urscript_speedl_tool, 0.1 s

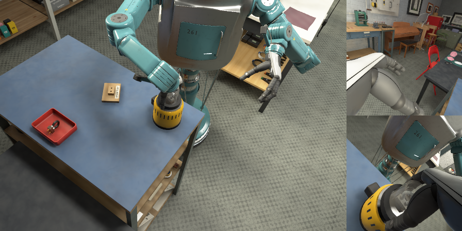R 61 720 614, -1 100 -2, 48 3 88, 83, tips 15 -2 124, 21 96 126, 4 95 125. L 343 635 611, -67 64 -37, -48 0 88, 90, tips 15 6 124, 21 -99 126, 4 -99 126. Base. Camera 851, 8 80 59, 99 -10 0

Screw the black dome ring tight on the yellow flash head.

speedl(in_tool([0.000, 0.000, 0.000, 0.01, 0.01, 0.20]), a=5) # right
rq_move(43) # right
set_thumb([0.000, 0.052, 0.006]) # right
set_index([0.001, -0.064, 0.010]) # right
set_middle([0.000, -0.015, 0.001]) # right
speedl(in_tool([0.000, 0.000, 0.000, 0.00, 0.00, 0.00]), a=5) # left
rq_move(17) # left
set_thumb([0.000, 0.000, 0.000]) # left
set_index([0.000, 0.000, 0.000]) # left
set_middle([0.000, 0.000, 0.000]) # left
set_base([0.000, 0.000, 0.00])
